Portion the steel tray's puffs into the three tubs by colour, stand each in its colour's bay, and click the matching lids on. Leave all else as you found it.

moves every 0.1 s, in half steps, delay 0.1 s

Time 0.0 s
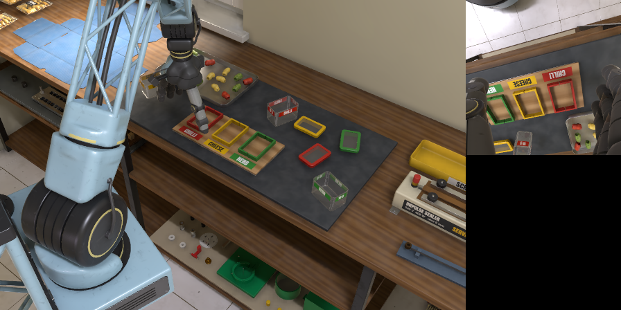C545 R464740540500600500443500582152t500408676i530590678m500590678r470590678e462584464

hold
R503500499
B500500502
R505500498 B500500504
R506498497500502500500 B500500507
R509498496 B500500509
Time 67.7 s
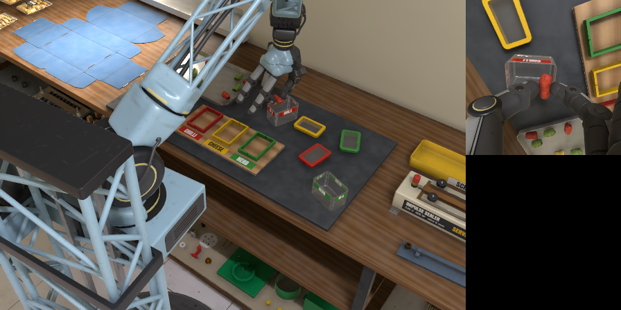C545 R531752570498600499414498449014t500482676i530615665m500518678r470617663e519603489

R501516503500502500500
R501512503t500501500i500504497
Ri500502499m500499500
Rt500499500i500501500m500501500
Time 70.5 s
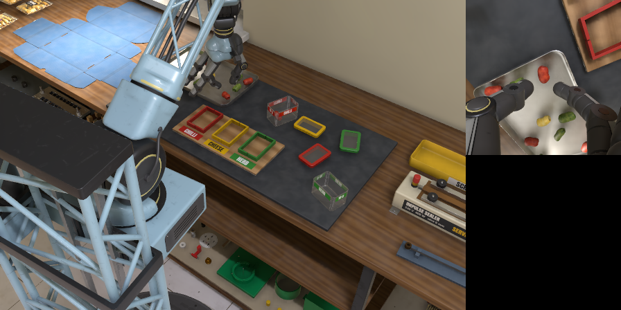C545 R491759598502600501408502461028t500474676i530622659m500524678r470625657e496609516

R500500500500500500500
hold
R500502500
R501516498
R502532496
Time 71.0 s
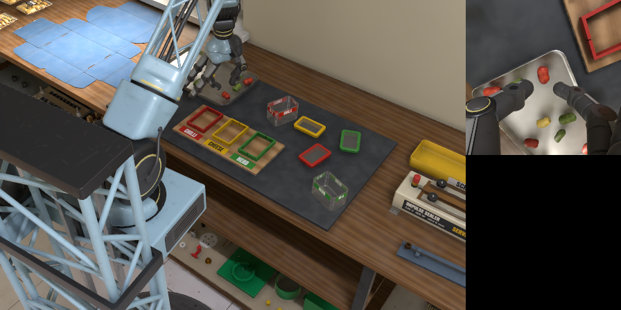C545 R491760598502600501408502461028t500474676i530622659m500524678r470625657e496609516

R502546496
R501548498
R500534500
R498520499
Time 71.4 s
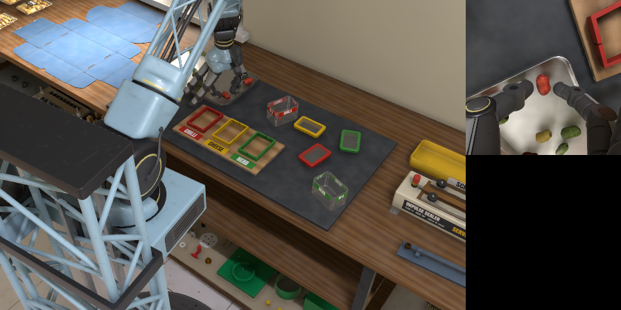C545 R491769598502600501408502461028t500474676i530622659m500524678r470625657e497614520

R500508500
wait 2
Rt500502500i500502498m500499501
Rt500505500m500496501
hold
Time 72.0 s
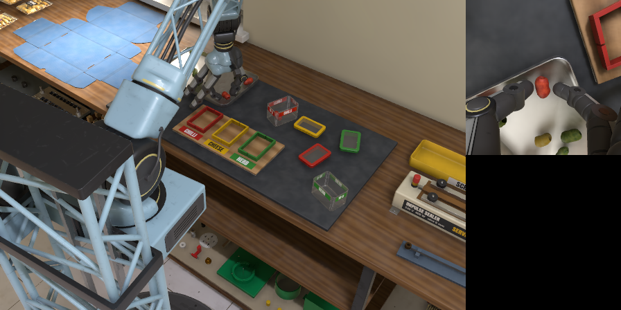C545 R491770598502600501408502461027t500474676i530622659m500524678r470625657e497615521

Rt500505500m500495500
Rt500505500m500495500
Rt500505500m500495500
Rt500501500m500499500
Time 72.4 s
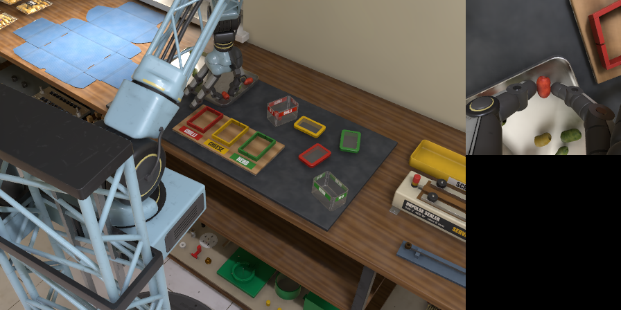C545 R491770598501600501408502461018t500479676i530621660m500520678r470625657e497615521

R501506498t500501499i500502498m500498499r500498502
Ri500500499r500497503
R501500498t500502499m500497499r500496503
R501492498i500501499
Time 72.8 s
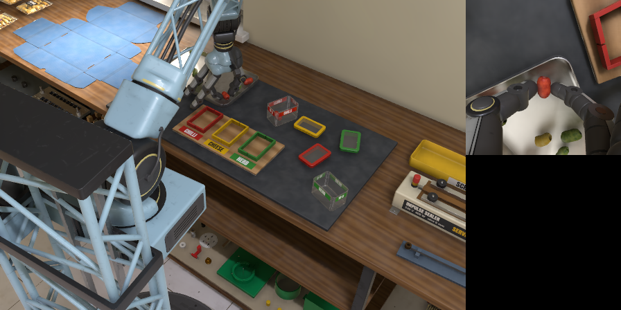C545 R491770598502600501408502461017t500479676i530620661m500520678r470624658e497615521

R503474499r500498501
R503452499i500503497r500496503
R508432498
R518422492499498502500
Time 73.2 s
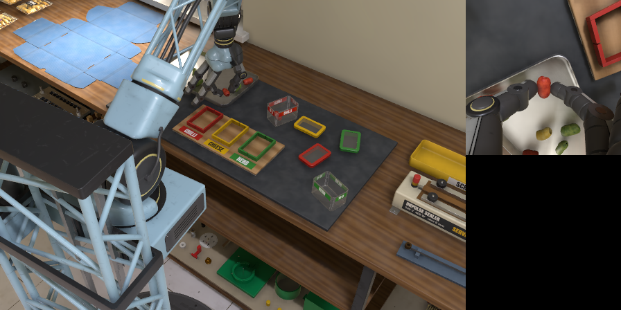C545 R491765598502600501408502461017t500480676i530617664m500520678r470619661e497612518

R548426478499496502500
R581442464499494502500
R601468454498494504500
R607488453498494504500
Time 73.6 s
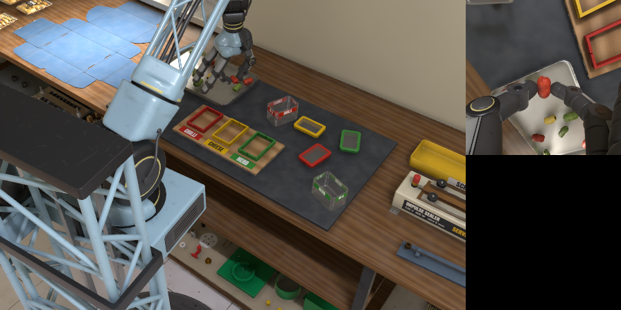C545 R501751593501600501409502458017t500480676i530615665m500520678r470617663e501604508

R610500450499494502500
R609502449499494502500
R600504453499496502500
R590508459497496501500
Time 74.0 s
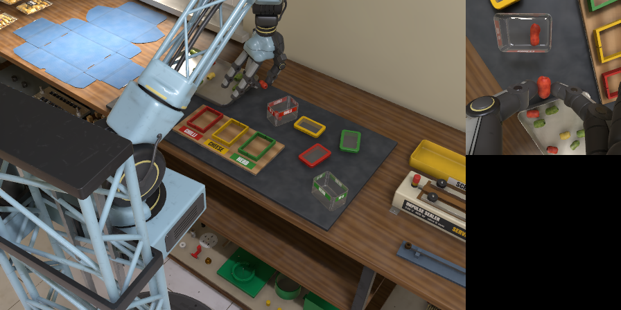C545 R523749583499600500411500454017t500480676i530614666m500520678r470617663e513604497

R571516470497494501500
R551522477
R528526486500496500500
R514520494
